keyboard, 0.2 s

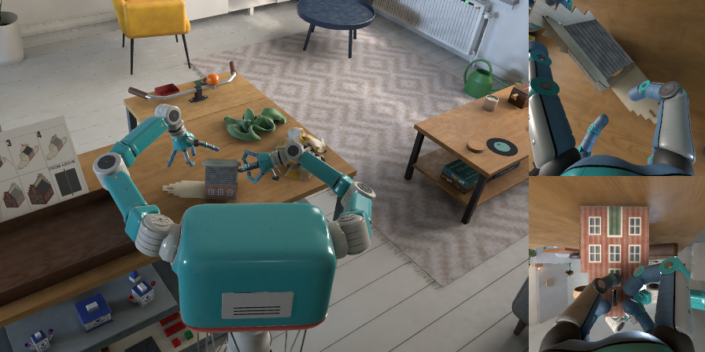R -10 1240 1521, -91 42 -4, -26 -64 -72, 6, tips 0 0 123, 19 0 91, 0 20 91, -20 0 91. L -185 1200 1520, 40 92 2, 5 0 -100, 41, tips 0 29 112, 97 0 107, 0 -26 111, -97 0 108. Base. Camera 1348, 4 64 77, 100 -6 0

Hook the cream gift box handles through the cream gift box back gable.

R> x1 L> a49 f12 s3 j4 z3
